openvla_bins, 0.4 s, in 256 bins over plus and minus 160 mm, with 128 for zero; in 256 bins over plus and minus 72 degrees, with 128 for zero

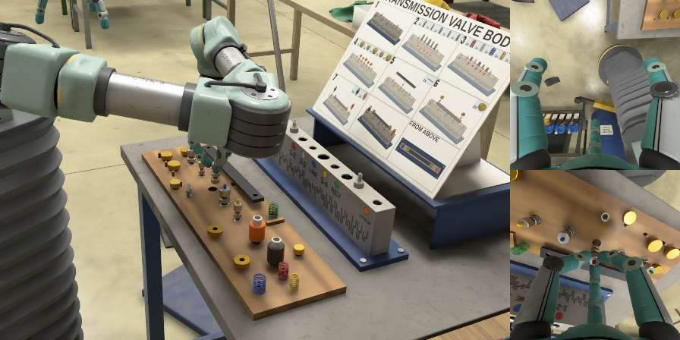R -77 -17 1220, -3 88 47, -32 -46 83, 12, tips 0 -15 146, 11 7 146, -12 7 146. L -382 -336 1357, -4 88 47, 79 32 -52, 142, tips 0 82 147, 71 -41 147, -71 -41 147. Base. Camera 644, 4 -88 -48

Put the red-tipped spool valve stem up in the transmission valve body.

181 90 128 128 143 136 0 128 128 128 128 128 128 128 128 128 128 128 128 128 128 128 255 128 128 128 128 128 128 128 128 128 128 128 128
